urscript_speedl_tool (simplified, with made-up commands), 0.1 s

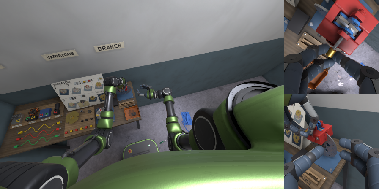R -21 726 473, -74 28 61, 64 0 77, 25, tips 0 -22 145, 12 21 147, -12 21 146. L -167 755 489, -4 99 14, 67 -8 74, 0, tips 0 9 145, 12 -12 148, -12 -1 144. Base. Camera 952, 0 87 50, 100 0 0

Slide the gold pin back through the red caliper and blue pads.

right: speedl(in_tool([0.000, 0.000, 0.000, 0.00, 0.00, 0.00]), a=5)
right: rq_move(205)
right: set_thumb([0.000, 0.000, 0.000])
right: set_index([0.000, 0.000, 0.000])
right: set_middle([0.000, 0.000, 0.000])
left: speedl(in_tool([0.021, 0.012, -0.005, 0.00, 0.00, 0.00]), a=5)
left: rq_move(255)
left: set_thumb([0.000, 0.000, 0.000])
left: set_index([0.000, 0.000, 0.000])
left: set_middle([0.000, 0.000, 0.000])
set_base([0.000, 0.000, 0.00])
